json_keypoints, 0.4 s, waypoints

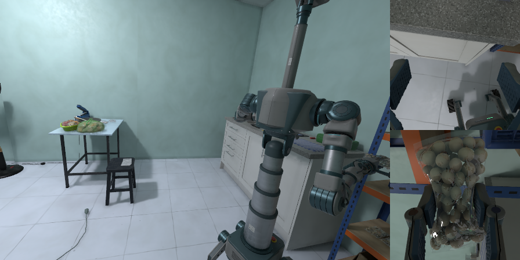R 408 -336 304, 96 -24 12, 11 -4 -99, 41. L 464 143 294, 63 -17 -76, -25 -97 1, 96. Base. Camera -864 -414 584, 57 79 -25, 82 -56 9
{"right": {"points": [292.7, -307.2, 290.0, 405.0, -334.9, 334.2, 411.7, -337.1, 273.7]}, "left": {"points": [388.7, 163.1, 385.6, 449.4, 86.6, 294.9, 478.5, 198.9, 293.8]}, "base": [0.0, 0.0, 0.000]}

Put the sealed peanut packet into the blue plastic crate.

{"right": {"points": [294.6, -317.4, 286.5, 406.9, -345.3, 330.3, 413.6, -347.1, 269.8]}, "left": {"points": [390.8, 152.3, 386.6, 450.5, 76.2, 294.9, 481.0, 188.2, 295.3]}, "base": [42.0, -90.8, -0.002]}
